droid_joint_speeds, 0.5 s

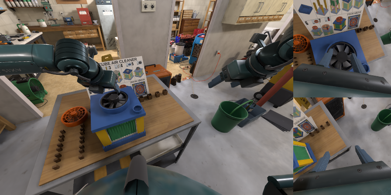R joints 113 80 -89 130 -97 85 51, 421 -316 330, 54 0 -84, -2 -100 -1, 80. L joints 112 44 -100 122 -104 73 71, 473 123 288, 53 -10 -84, -18 -98 1, 56. Torso joints 415. Base. Head -4 41. Camera 113 -6 551, 75 -5 -66, -7 -100 0

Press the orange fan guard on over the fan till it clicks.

[0.00, 0.00, 0.00, 0.00, 0.00, 0.00, 0.00, 0.28, 0.01, 0.48, -0.09, -0.05, 0.00, -0.01, -0.30, 0.53, -0.002, 0.000, 0.000, 0.000, 0.00, 0.00]
